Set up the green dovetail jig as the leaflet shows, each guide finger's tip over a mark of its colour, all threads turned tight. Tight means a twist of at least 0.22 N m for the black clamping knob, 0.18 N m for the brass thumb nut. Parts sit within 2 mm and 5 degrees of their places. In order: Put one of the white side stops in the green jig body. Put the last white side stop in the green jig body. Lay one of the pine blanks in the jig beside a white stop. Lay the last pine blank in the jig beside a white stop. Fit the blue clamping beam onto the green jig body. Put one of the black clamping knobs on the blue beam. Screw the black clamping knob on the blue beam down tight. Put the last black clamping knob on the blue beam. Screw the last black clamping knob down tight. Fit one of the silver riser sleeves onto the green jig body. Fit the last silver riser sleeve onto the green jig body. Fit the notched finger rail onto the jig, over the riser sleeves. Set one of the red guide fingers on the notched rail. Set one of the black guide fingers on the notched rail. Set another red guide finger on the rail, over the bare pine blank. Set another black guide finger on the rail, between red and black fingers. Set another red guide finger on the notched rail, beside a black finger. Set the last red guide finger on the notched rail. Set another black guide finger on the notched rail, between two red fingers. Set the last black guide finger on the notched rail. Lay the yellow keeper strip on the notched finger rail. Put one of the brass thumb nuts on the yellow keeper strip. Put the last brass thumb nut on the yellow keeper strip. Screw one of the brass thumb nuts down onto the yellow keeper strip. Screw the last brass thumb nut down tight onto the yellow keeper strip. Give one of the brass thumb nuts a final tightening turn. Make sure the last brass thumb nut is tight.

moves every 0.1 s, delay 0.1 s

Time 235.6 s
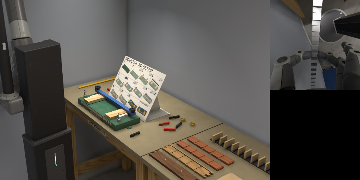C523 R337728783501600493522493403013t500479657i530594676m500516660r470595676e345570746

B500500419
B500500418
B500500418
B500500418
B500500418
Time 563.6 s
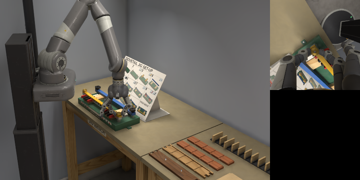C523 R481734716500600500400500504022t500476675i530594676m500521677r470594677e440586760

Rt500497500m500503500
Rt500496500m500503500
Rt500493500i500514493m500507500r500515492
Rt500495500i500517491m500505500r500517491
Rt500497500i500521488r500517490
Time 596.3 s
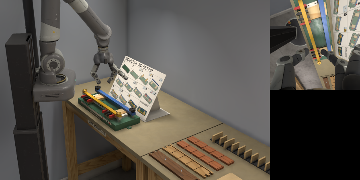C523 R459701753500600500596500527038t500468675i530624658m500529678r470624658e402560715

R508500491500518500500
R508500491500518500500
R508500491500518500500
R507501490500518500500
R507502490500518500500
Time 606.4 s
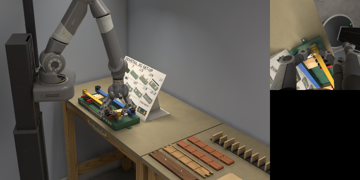C523 R481734716500600500401500487021t500476675i530597676m500520677r470596676e444574727

R500493498t500498500i500501500m500502500r500501500
R500487499t500497500m500502500
R499480500t500496500m500503500
R497472499t500488500i500513492m500513500r500513492
R496466497499499500500t500480500i500520487m500520500r500520487
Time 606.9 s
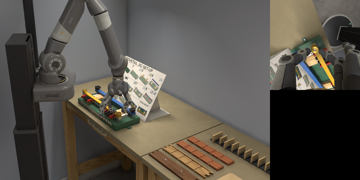C523 R481728716500600501401500488028t500472675i530597676m500524678r470597676e438571726

R493463495499498500500t500474500i500520487m500526500r500520487
R491462494500497500500t500472500i500514490m500527500r500514490
R491466493t500474500i500509493m500528500r500509493
R492472493500498501500t500472500m500527500
R493479495499498501500t500471500i500503497m500526500r500503497
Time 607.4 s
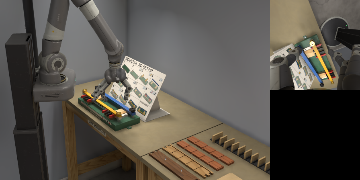C523 R477708713501600501401501485097t500440676i530621660m500560679r470621660e415562717

R496486496t500476500m500522500
R498493498t500484499i500501499m500513499
Rt500494499i500504496r500501499
Rt500497500
R500500500t500499500
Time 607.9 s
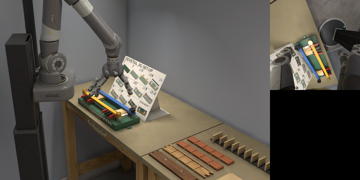C523 R475701711500600500401500483152t500408676i530622660m500590678r470624657e407561710

hold
hold
hold
hold
hold
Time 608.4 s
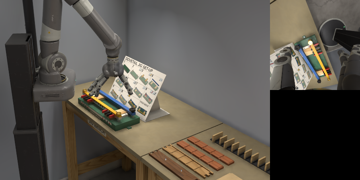C523 R475701711500600500401500483152t500408676i530622659m500591678r470624657e407561710

hold
hold
hold
hold
hold
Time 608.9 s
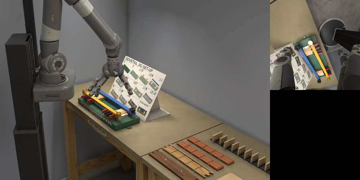C523 R475701711500600500401500483152t500408676i530622659m500591678r470624657e407561710

done
